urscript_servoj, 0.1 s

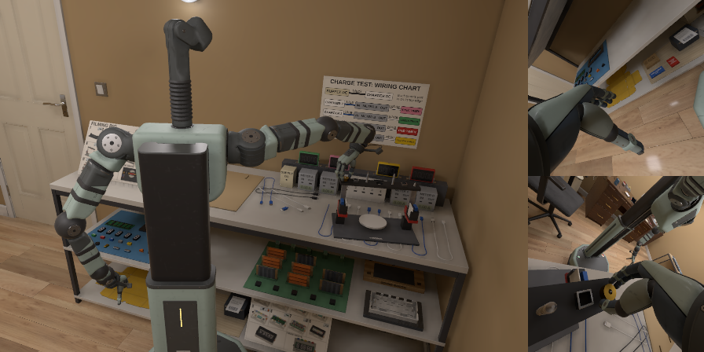R joints 116 64 -9 34 -38 -110 -136, 322 -611 1006, 0 0 -100, -47 88 0, 30, tips 13 18 104, 20 60 106, 6 61 106, -9 34 56. L joints 154 146 -44 65 -26 -1 -131, 168 303 527, 1 -2 -100, -100 0 -1, 81, tips 13 10 103, 18 -89 104, 3 -90 105, -11 -90 102. Torso joints 783. Base. Camera -1079 -199 1620, 91 -5 -40, -4 -100 3
servoj([2.0300, 1.1085, -0.1521, 0.5858, -0.6566, -1.9227, -2.3727]) # right
rq_move(160) # right
set_thumb([0.013, 0.018, 0.104]) # right
set_index([0.020, 0.060, 0.106]) # right
set_middle([0.006, 0.061, 0.106]) # right
set_ring([-0.009, 0.034, 0.056]) # right
servoj([2.6960, 2.5503, -0.7746, 1.1268, -0.4512, -0.0236, -2.2808]) # left
rq_move(0) # left
set_thumb([0.013, 0.010, 0.103]) # left
set_index([0.018, -0.089, 0.104]) # left
set_middle([0.003, -0.090, 0.105]) # left
set_ring([-0.011, -0.090, 0.102]) # left
set_torso([0.783])
set_base([0.000, 0.000, 0.0000])

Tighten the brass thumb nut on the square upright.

servoj([2.0380, 1.1087, -0.1627, 0.5904, -0.6724, -1.9149, -2.3625]) # right
set_thumb([0.013, 0.017, 0.104]) # right
set_ring([-0.009, 0.034, 0.055]) # right
set_base([0.000, 0.000, 0.0001])
